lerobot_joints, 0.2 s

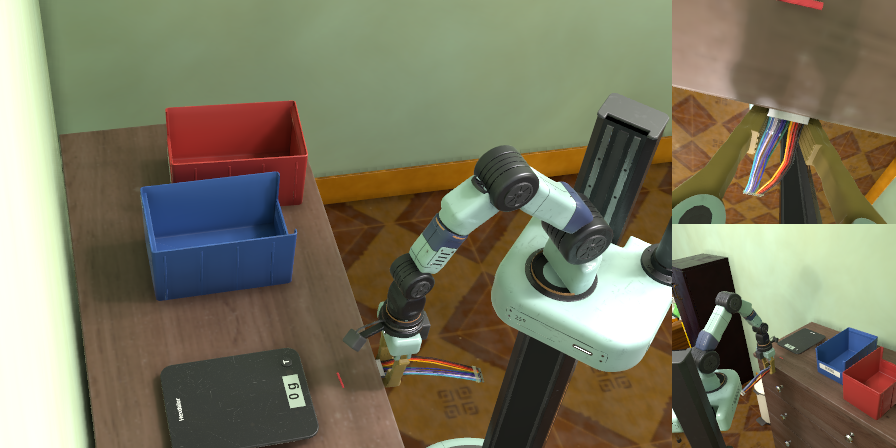R joints 36 38 114 -1 26 10, 287 -165 940, 3 -4 -100, -71 -70 0, 26. Torso joints 810. Camera 1314 227 2385, -62 -31 -72, -51 85 7
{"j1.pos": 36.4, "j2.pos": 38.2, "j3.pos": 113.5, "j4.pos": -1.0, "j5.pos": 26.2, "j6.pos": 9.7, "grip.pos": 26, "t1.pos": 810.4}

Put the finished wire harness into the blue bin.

{"j1.pos": 36.7, "j2.pos": 39.7, "j3.pos": 109.7, "j4.pos": -0.7, "j5.pos": 27.2, "j6.pos": 9.5, "grip.pos": 0, "t1.pos": 810.6}
